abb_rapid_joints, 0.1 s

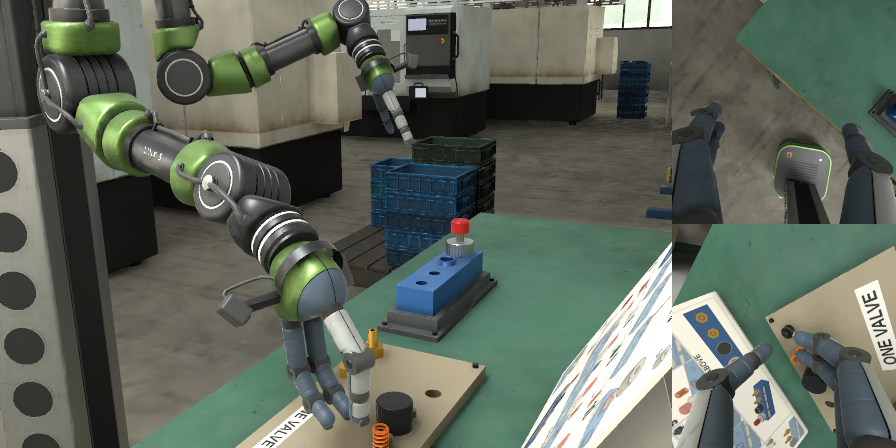R joints 46 -12 94 -24 -18 -150, 378 -554 76, 28 -32 -91, -49 76 -42, 24, tips 0 -21 146, 12 20 147, -12 20 147. L joints 12 -4 116 40 -94 84, 507 236 219, 37 7 -93, 8 -100 -4, 126, tips 0 75 145, 12 -74 147, -12 -74 147. Torso joints 831. Base. Camera 376 -1107 397, 0 97 -26, 100 -1 -3
T_ROB_R: MoveAbsJ [46.1,-12.5,93.6,-24.2,-18.1,-149.9], vmax, fine, tool0;
T_ROB_R: g_MoveTo 23.9;
T_ROB_R: Set_thumb [0.0,-21.2,145.7];
T_ROB_R: Set_index [11.5,19.8,146.7];
T_ROB_R: Set_middle [-11.5,19.8,146.7];
T_ROB_L: MoveAbsJ [11.7,-4.0,115.9,40.1,-94.5,84.2], vmax, fine, tool0;
T_ROB_L: g_MoveTo 126.1;
T_ROB_L: Set_thumb [0.0,75.2,145.4];
T_ROB_L: Set_index [11.5,-74.1,146.5];
T_ROB_L: Set_middle [-11.5,-74.1,146.5];
Set_torso [831.5];
Set_base [0.0,0.0,0.0];

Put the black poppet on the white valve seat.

T_ROB_R: MoveAbsJ [46.4,-11.8,93.4,-20.9,-19.6,-153.1], vmax, fine, tool0;
T_ROB_R: Set_thumb [0.0,-21.3,145.7];
T_ROB_R: Set_index [11.5,19.5,146.6];
T_ROB_R: Set_middle [-11.5,19.5,146.6];
Set_base [0.0,-0.2,0.0];
